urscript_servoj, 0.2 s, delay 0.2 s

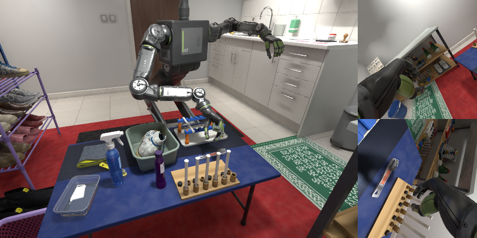R joints 30 39 -63 105 -1 -66 3, 496 -210 142, 41 -60 -69, 69 70 -20, 21, tips 15 29 125, 24 65 126, 6 65 126, -10 41 66, -22 39 59. L joints 73 113 -75 121 119 -29 -28, 394 411 446, 36 -14 -92, -85 35 -39, 30, tips 15 -24 124, 21 -69 126, 4 -70 125, -13 -71 121, -27 -72 110. Torso joints 255. Base. Camera 980 -777 631, -70 54 -47, 61 79 0
servoj([0.5228, 0.6739, -1.0936, 1.8255, -0.0241, -1.1465, 0.0455]) # right
rq_move(200) # right
set_thumb([0.015, 0.029, 0.125]) # right
set_index([0.024, 0.065, 0.126]) # right
set_middle([0.006, 0.065, 0.126]) # right
set_ring([-0.010, 0.041, 0.066]) # right
set_little([-0.022, 0.039, 0.059]) # right
servoj([1.2681, 1.9663, -1.3011, 2.1108, 2.0750, -0.4979, -0.4856]) # left
rq_move(174) # left
set_thumb([0.015, -0.024, 0.124]) # left
set_index([0.021, -0.069, 0.126]) # left
set_middle([0.004, -0.070, 0.125]) # left
set_ring([-0.013, -0.071, 0.121]) # left
set_little([-0.027, -0.072, 0.110]) # left
set_torso([0.255])
set_base([0.000, 0.000, 0.0000])

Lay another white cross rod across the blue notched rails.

servoj([0.5250, 0.4854, -1.1249, 1.3640, -0.6792, -0.9391, 0.3410]) # right
set_ring([-0.010, 0.041, 0.065]) # right
set_little([-0.021, 0.040, 0.059]) # right
servoj([1.2684, 1.9665, -1.3024, 2.1112, 2.0757, -0.4970, -0.4867]) # left
set_index([0.021, -0.070, 0.126]) # left
set_middle([0.004, -0.070, 0.126]) # left
